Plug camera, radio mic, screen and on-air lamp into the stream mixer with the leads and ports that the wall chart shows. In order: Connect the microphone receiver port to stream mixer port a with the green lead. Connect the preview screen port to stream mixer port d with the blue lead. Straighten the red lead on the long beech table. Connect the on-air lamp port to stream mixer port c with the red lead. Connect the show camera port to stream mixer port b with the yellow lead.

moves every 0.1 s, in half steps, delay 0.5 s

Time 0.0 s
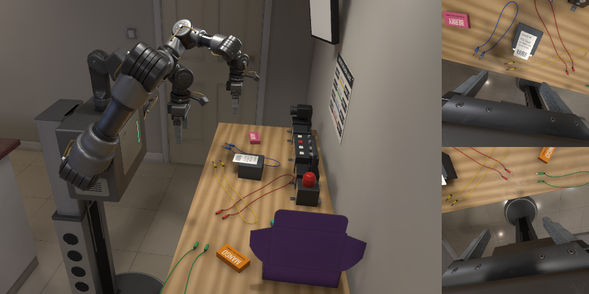C528 R467646542500600500489500401110e452564479 L520657634500600500489500401110e463581660

hold
R500496500 L500496500
R500488500e500488500 L500488500e500488500
R500476500e500476500 L498476499e500476500
R498464499e500462500 L498462499e500462500
R498454499e498456499 L498452499e498456499
R498442499e494450500 L500442500e498448496
R500446500e497452500 L500448500e498452499
R500448500e497452500 L500450500e498452499
R500456500e500454500 L500456500e500454500
R500456500e500454500 L500456500e500454500
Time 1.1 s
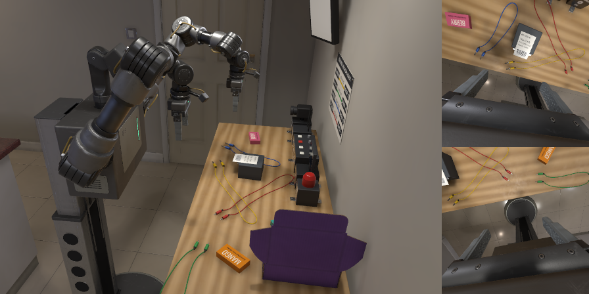C528 R467641542500600500489500401110e452560479 L520653634500600500489500401110e463577660

R500456500e500454500 L500454500e500454500
R498454499e500454500 L500452500e500454500
R498452499e500454500 L500452500e500454500
R500456500e503456500 L498456499e500456500
R500458500e502456501 L500456500e500456500
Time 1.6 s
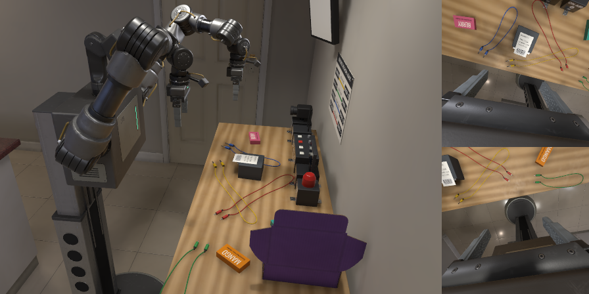C528 R467628542500600500489500401110e451549479 L520640634500600500489500401110e463565660

R500458500e500456500 L500456500e500456500
R500456500e500456500 L500456500e500456500
R500456500e500456500 L498456499e500456500
R498454499e500454500 L500454500e500456500
R498454499e500454500 L500454500e500456500
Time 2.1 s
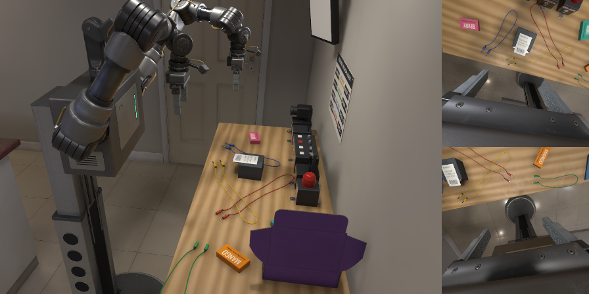C528 R467617542500600500489500401110e451537479 L520629634500600500489500401110e463554660

R500456500e503456500 L500458500e502456501
R500466500e507460501 L498466499e502460504
R500476500e507468501 L500476500e503470505
hold
hold
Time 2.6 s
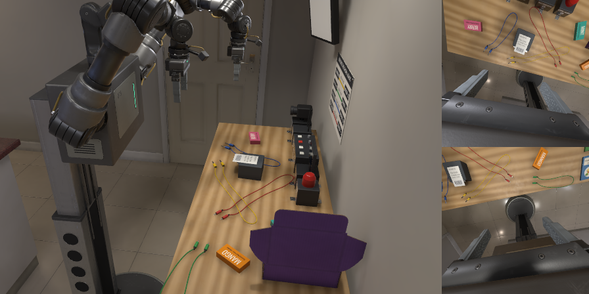C528 R467607542500600500489500401110e451526479 L520618634500600500489500401110e463543660

hold
hold
hold
hold
L500502503
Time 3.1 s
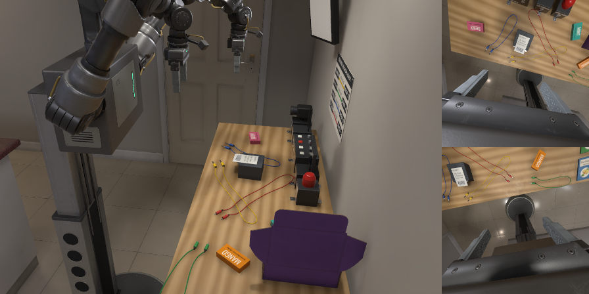C528 R467599542500600500489500401110e452518479 L520611634500600500489500401110e464535661

L502508513500498497500
L504520527500496494500
L505532541498496490500e480518536
L506546555498494487500e473524548
L504558564494492485500e467532558
L501574567493488481500e460546569
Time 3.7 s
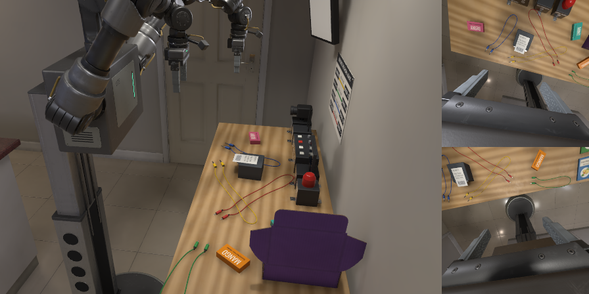C528 R467599542500600500489500401110e452518479 L520611634500600500489500401110e463535661

L497588563490486478500e454560576
L493598554487484476500e449572580
L489608541482482475500e446582580
L485616524478480473500e441598579
L485616506473476470500e438610573
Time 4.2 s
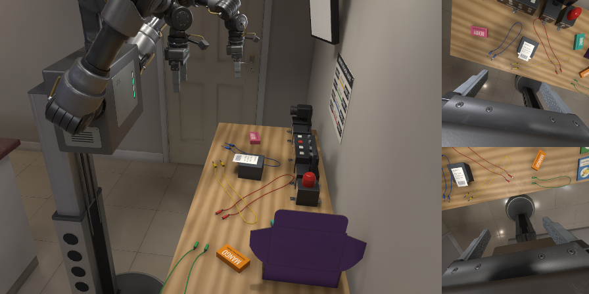C528 R467599542500600500489500401110e452518479 L522622646510600498495498400110e459540670

L491612489469470466500e436626566
L502600479467464462500e437634556
L514588478467456459500e440642543
L525576482469450456500e443650530
L532566493474444457500
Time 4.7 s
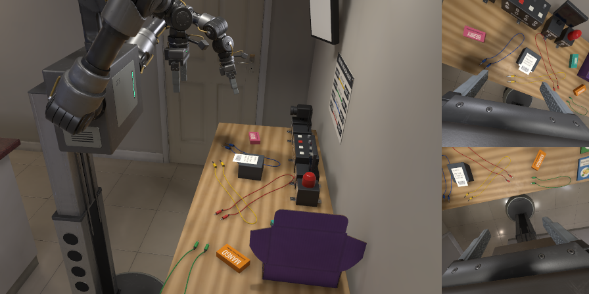C528 R467599542500600500489500401110e452518479 L520647657531594487508484402110e447558689

L531562503477436462500e463656500
L521564510479434472500e473644488
L508566506483434480500e487638476
L493570499485438490500e496626468
L481572489486442498500e502618460
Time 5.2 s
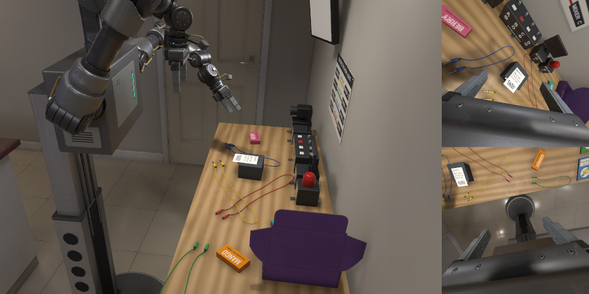C528 R467599543500600500489500401110e452518479 L522670653565574481529452417110e432590702

L470570480486448504500e506606455
L464566472487454510500e510592454
L463560466488462511500e515576458
L466550466490470512500e514562462
L469542469492478512500e511548468
